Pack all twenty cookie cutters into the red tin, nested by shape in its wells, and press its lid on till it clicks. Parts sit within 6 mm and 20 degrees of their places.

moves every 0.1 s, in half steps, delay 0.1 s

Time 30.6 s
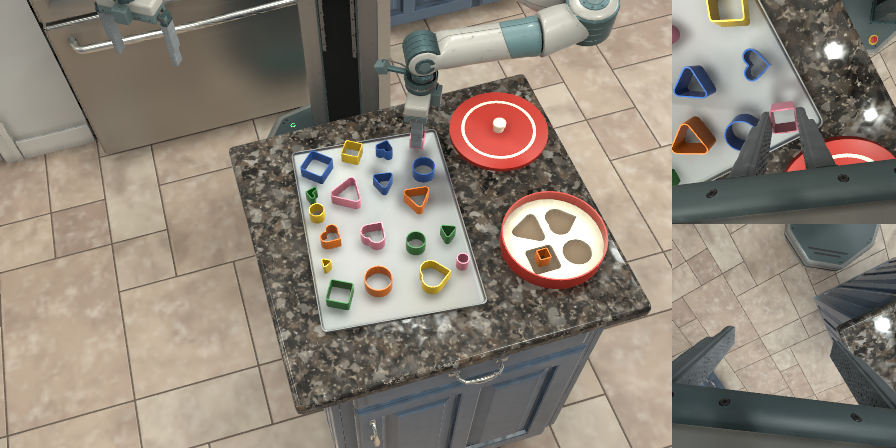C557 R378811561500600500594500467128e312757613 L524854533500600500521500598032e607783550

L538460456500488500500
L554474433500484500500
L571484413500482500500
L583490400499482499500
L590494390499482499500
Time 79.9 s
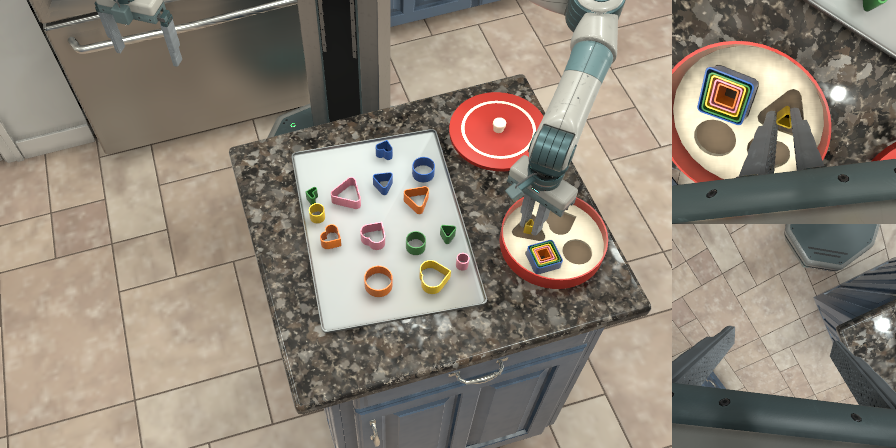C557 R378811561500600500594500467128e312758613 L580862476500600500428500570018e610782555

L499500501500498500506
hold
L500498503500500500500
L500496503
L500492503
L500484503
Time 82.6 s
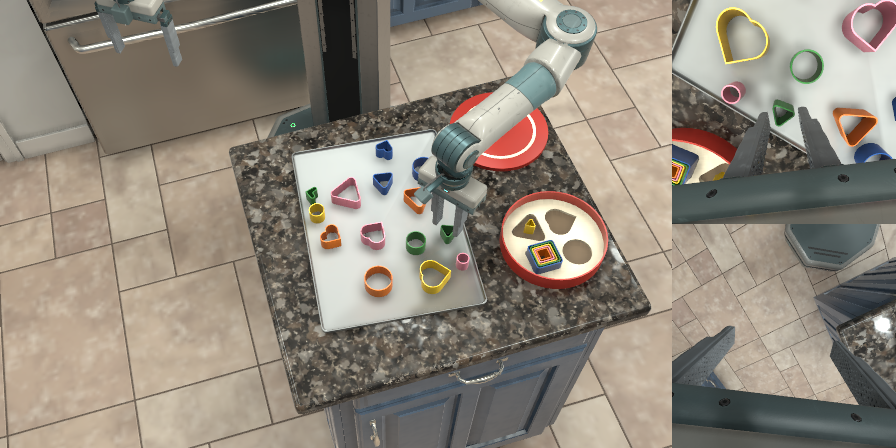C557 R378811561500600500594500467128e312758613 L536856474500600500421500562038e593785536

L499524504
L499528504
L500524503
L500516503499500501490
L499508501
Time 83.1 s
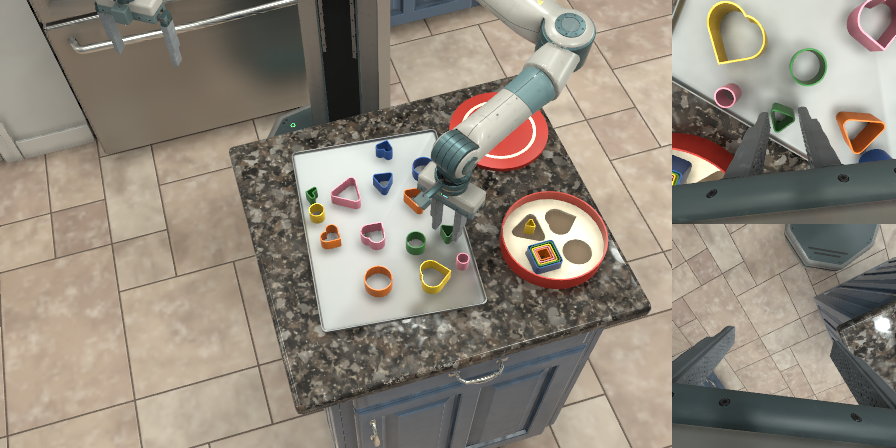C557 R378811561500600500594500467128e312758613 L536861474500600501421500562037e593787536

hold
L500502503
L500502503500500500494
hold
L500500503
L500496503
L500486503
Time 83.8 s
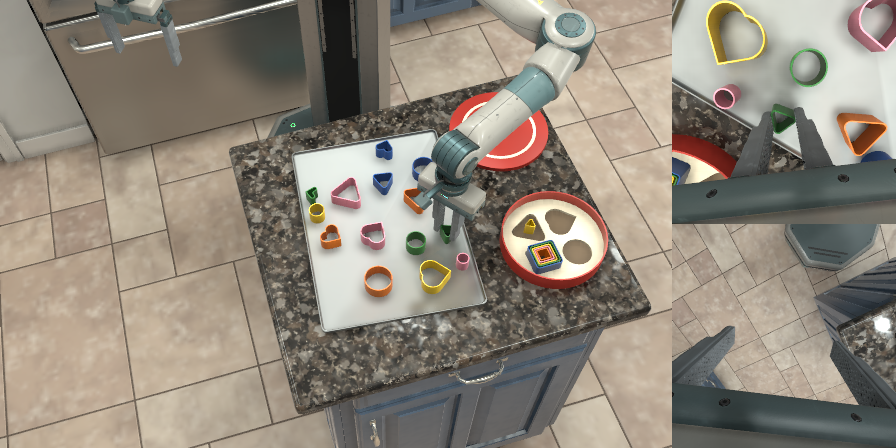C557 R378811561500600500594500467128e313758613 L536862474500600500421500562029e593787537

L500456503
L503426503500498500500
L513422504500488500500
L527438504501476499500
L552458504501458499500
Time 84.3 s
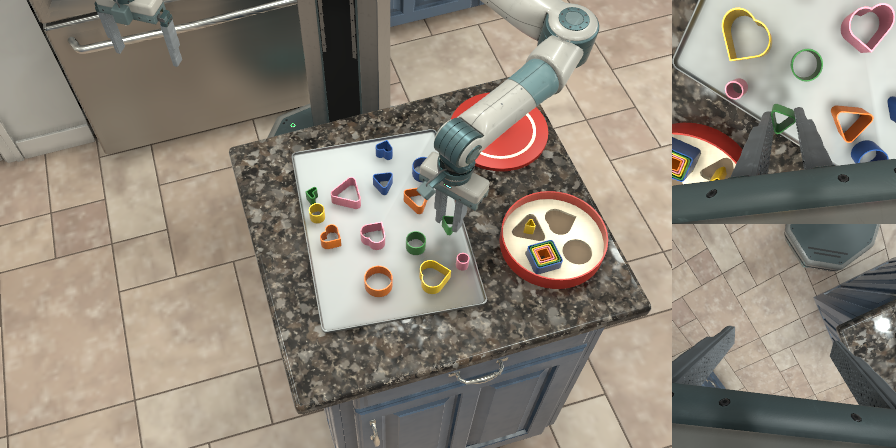C557 R378811561500600500594500467128e313758613 L536853474499600500420500560029e594784537

L578474503500444500500
L603484506500436500500
L620490508500432500500
L629496508500430500500
L629504508499430499500
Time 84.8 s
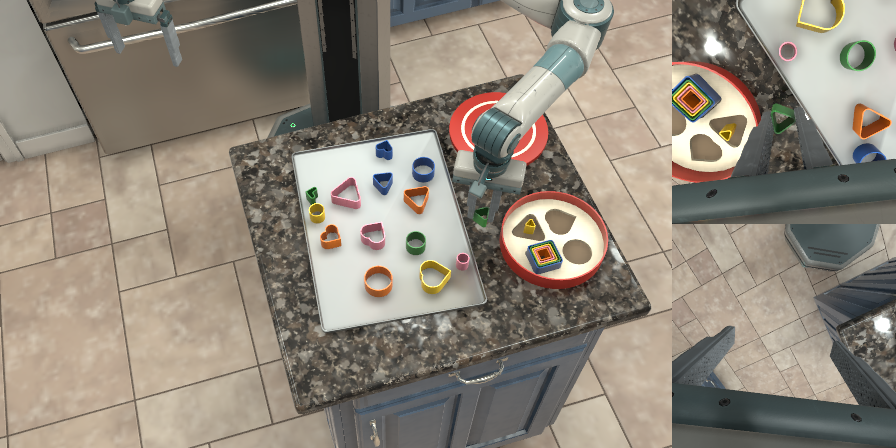C557 R378811561500600500594500467128e312758613 L552847475499600500404499527029e602782544

L617510505500434497500
L600514506500442497500
L574516505499454499500
L551514505499468499500
L527508504499480499500
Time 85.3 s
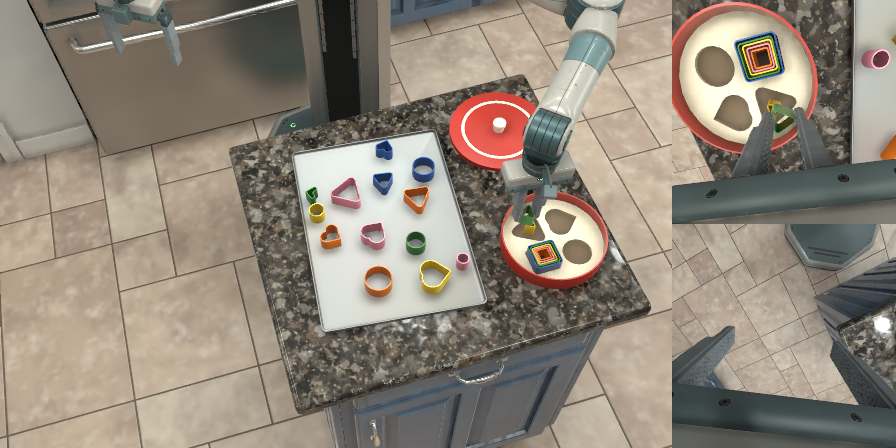C557 R378811561500600500594500467128e312758613 L576850475500600500402500480029e609781554

hold
hold
hold
hold
L499506501
L499516501
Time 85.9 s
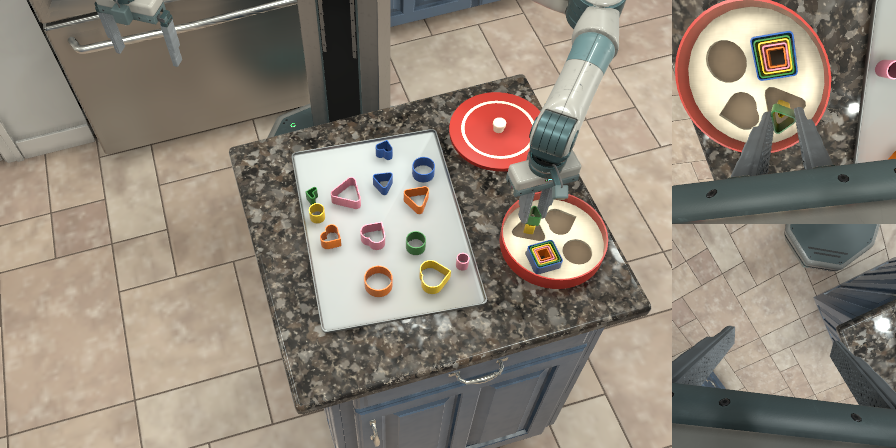C557 R378811561500600500594500467128e312758613 L579851476500600500404500474029e610781555

L497528503
L497534503
L497538503
L500538503e494504492
L500532503
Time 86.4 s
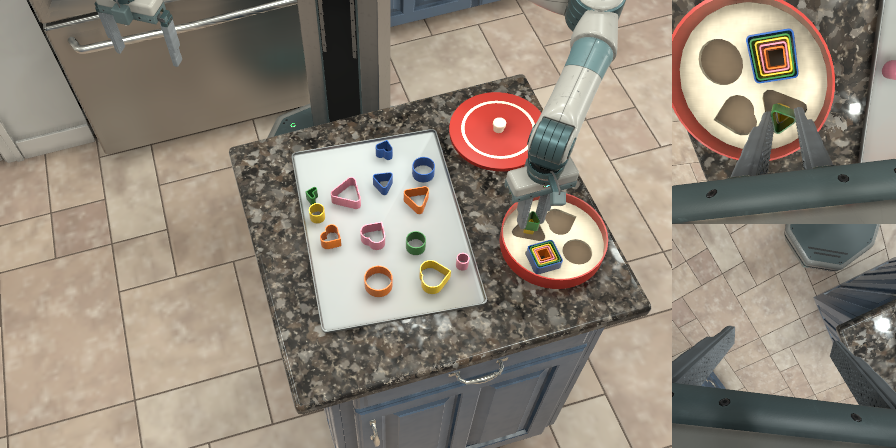C557 R378811561500600500594500467128e313758613 L579857475500600500404500474029e610782555

L499520501
L499512501
hold
hold
hold
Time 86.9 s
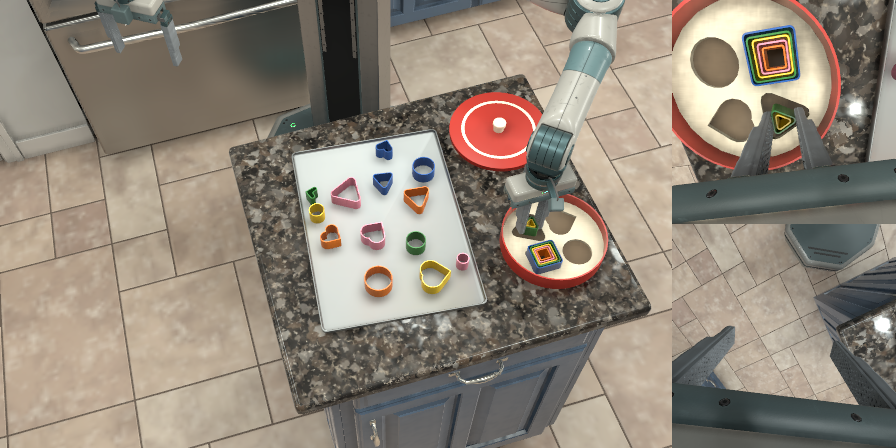C557 R378811561500600500594500467128e312758613 L579861475500600500404500474029e610783554

L499498501
hold
hold
hold
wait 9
L499498501500500500510
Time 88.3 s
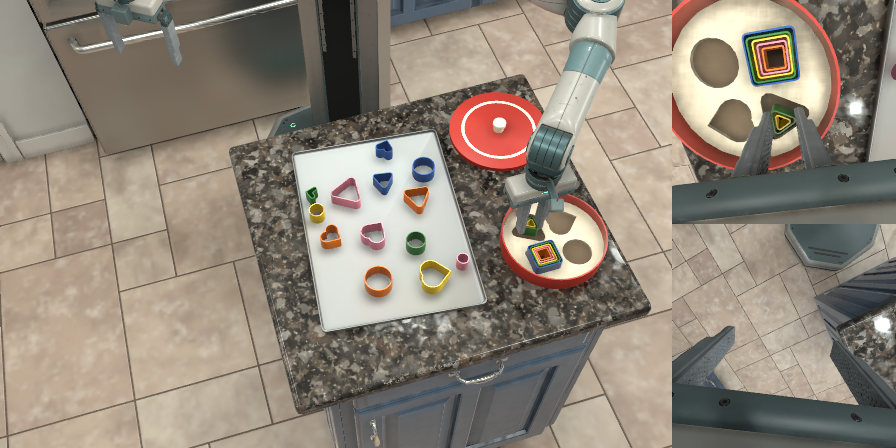C557 R378811561500600500594500467128e312758613 L579861475500600500404500474029e610783554

L499498501500500500506
hold
hold
L499496504
L499494504
L499480504
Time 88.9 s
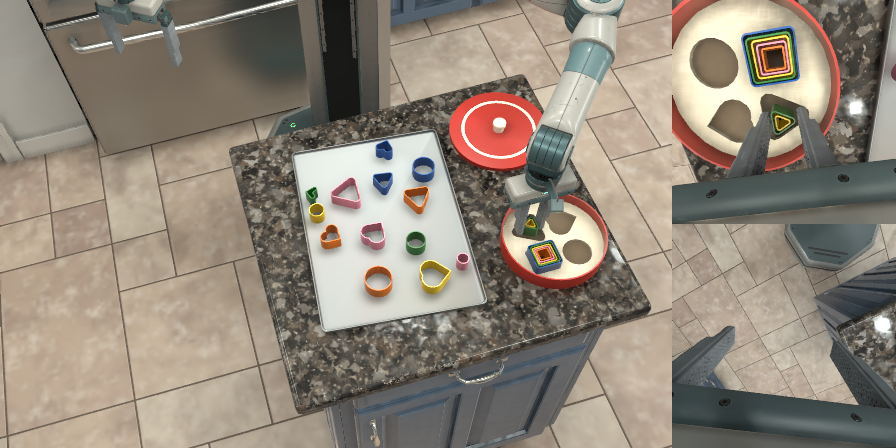C557 R378811561500600500594500467128e312758613 L579861475500600500404500474035e610783554

L500452503
L494434506500502500500
L482432510500508500500
L461444520500514500514
L434460531500522500500
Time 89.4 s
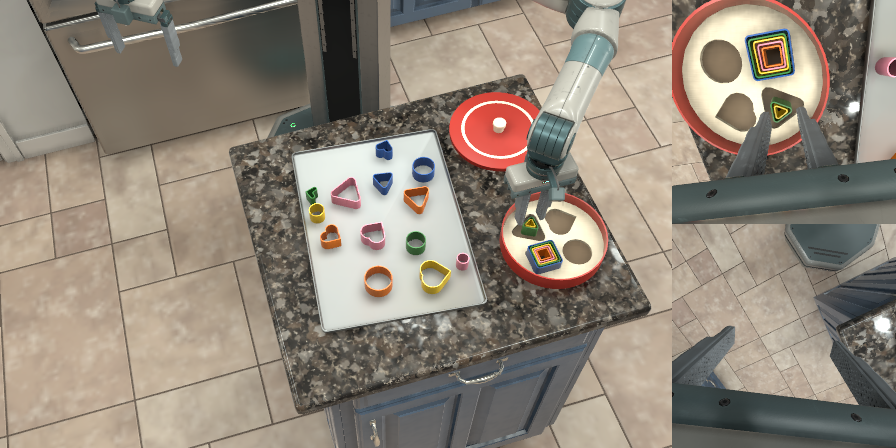C557 R378811561500600500594500467128e312758613 L577852476500600500403500476035e610781555

L410472541500526500500
L388482550500530500500
L375488557501532501500
L368492561501532501500
L365496561501532501500e468502458
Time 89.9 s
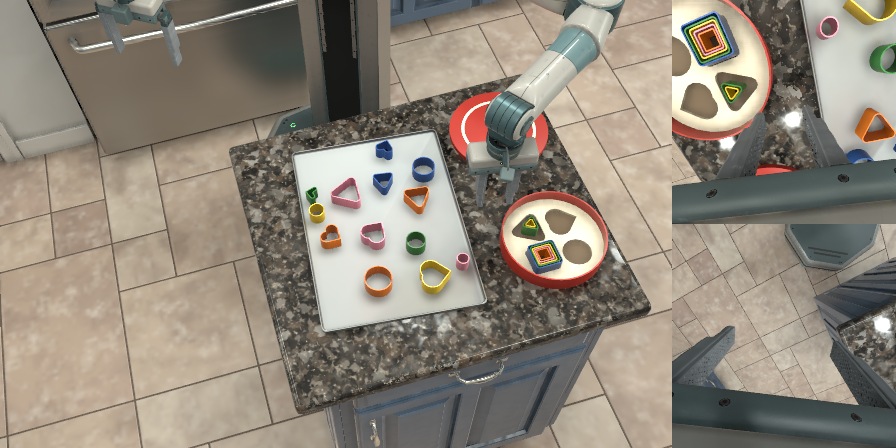C557 R378811561500600500594500467128e312758613 L560848484501600499400500493049e609780553

L364498560501532501500e461504451
L364498560501532501500e451510444
L365496561501532501500e444514440
L365500561501532501500e438516437
L366512563501532501500e428518433
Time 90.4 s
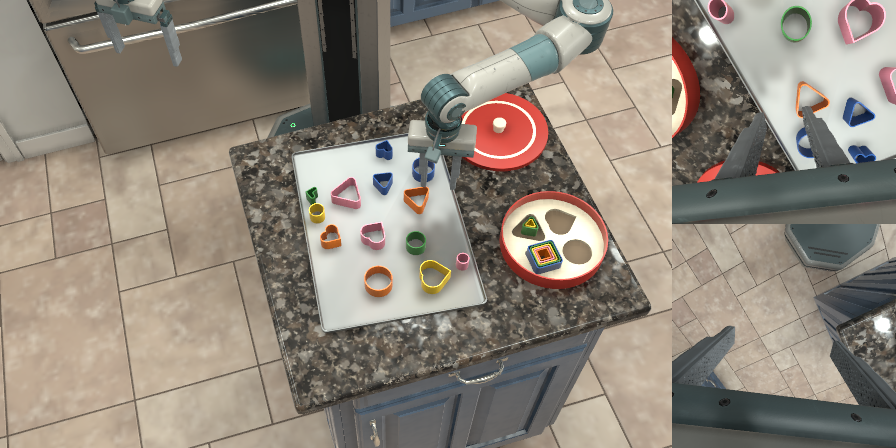C557 R378811561500600500594500467128e313758613 L529847496500600500402500518049e602782544

L372522560501530501500
L386532554501528501500
L409536542501524501500
L434536531501520501500
L458528520
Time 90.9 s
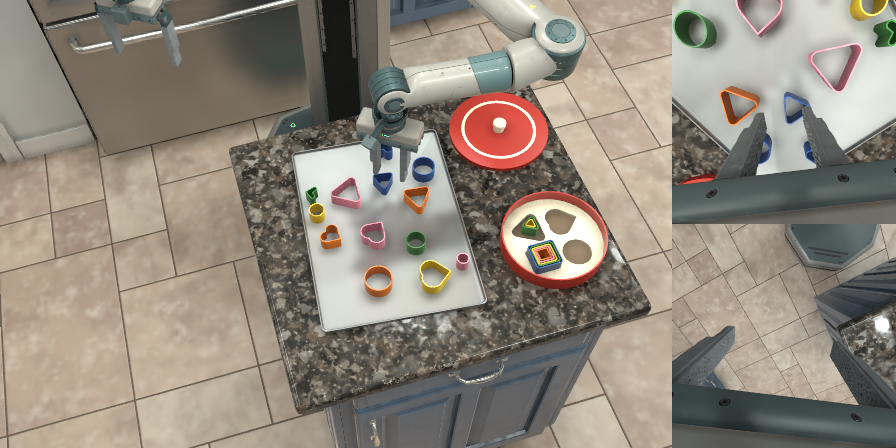C557 R378811561500600500594500467128e312757613 L506853507500600501407500538049e588786532

L480516512499506501500
hold
L499502504
hold
hold
hold
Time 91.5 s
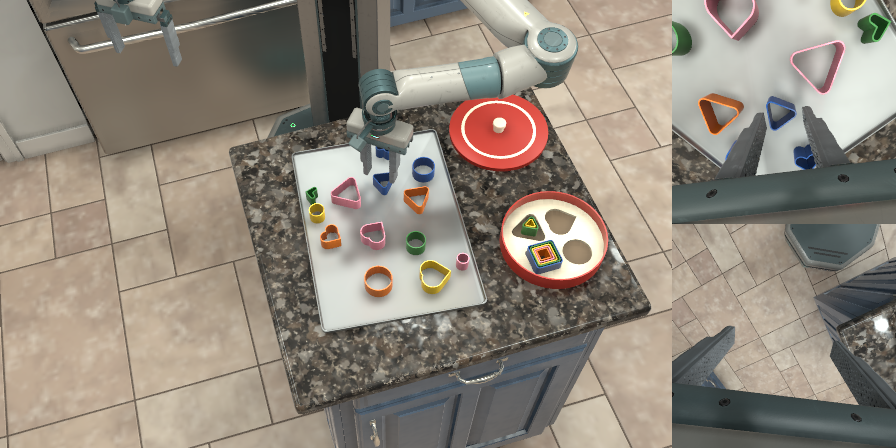C557 R378811561500600500594500467128e312757613 L502856509500600500409500541049e584789530

hold
L501498501
hold
hold
L501498501
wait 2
L501508501
L504516501
L504524501
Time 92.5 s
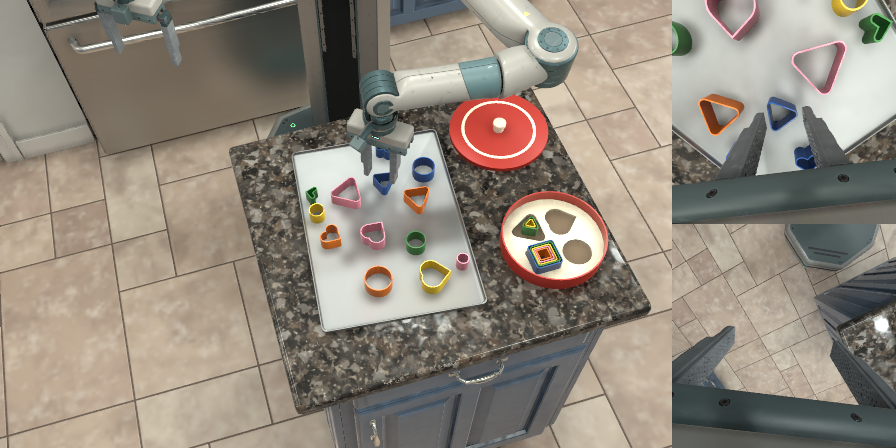C557 R378811561500600500594500467128e312757613 L502857508500600500409500541049e584789530

L501526501
L500522503
L500516503
hold
hold
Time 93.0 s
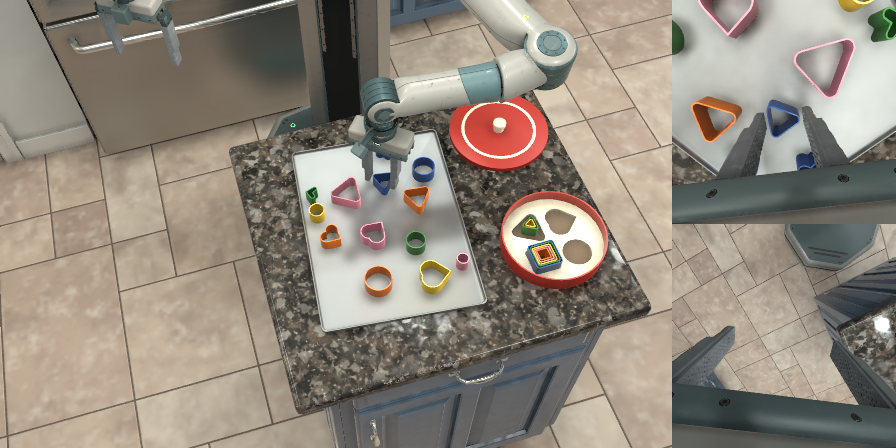C557 R378811561500600500594500467128e312757613 L502862508500600500409500541049e585791530

hold
L500498503500500500490
hold
hold
hold
L500498500500500500494
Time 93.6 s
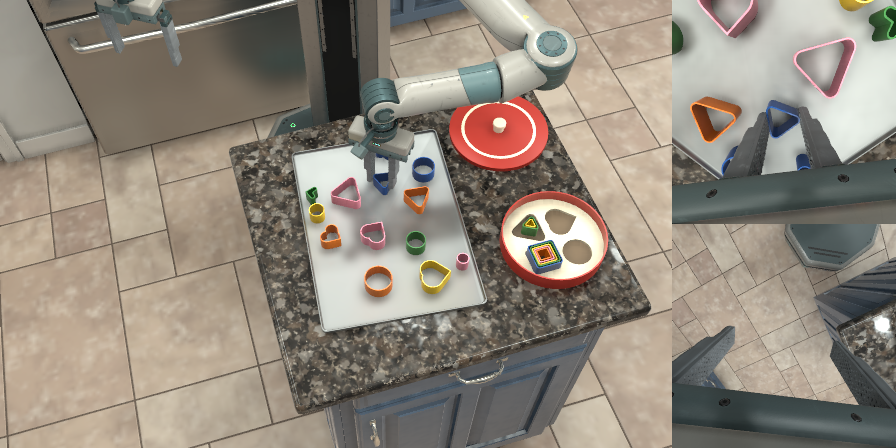C557 R378811561500600500594500467128e312757613 L502862508500600500409500541039e585792530

hold
hold
L500494503
L500484503
L500454503
